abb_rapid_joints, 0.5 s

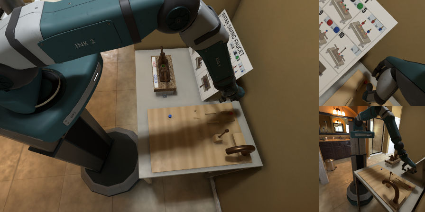R joints -27 71 77 -5 1, 644 315 118, -1 0 -100, 90 45 -1, 14, tips 17 26 106, 18 66 107, 6 43 74. Torso joints 891. Base. Camera 408 -140 772, -10 46 -88, 97 26 2
MoveAbsJ [-27.0,71.0,77.4,-5.0,0.7], vmax, fine, tool0;
g_MoveTo 13.6;
Set_thumb [16.8,25.9,106.1];
Set_index [17.5,65.8,106.9];
Set_middle [6.2,43.3,74.1];
Set_torso [891.1];
Set_base [0.0,0.0,0.0];

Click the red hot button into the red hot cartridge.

MoveAbsJ [-24.5,91.1,48.0,3.9,0.2], vmax, fine, tool0;
g_MoveTo 13.5;
Set_thumb [16.8,26.7,105.9];
Set_index [16.6,67.5,107.6];
Set_middle [5.7,43.8,74.2];
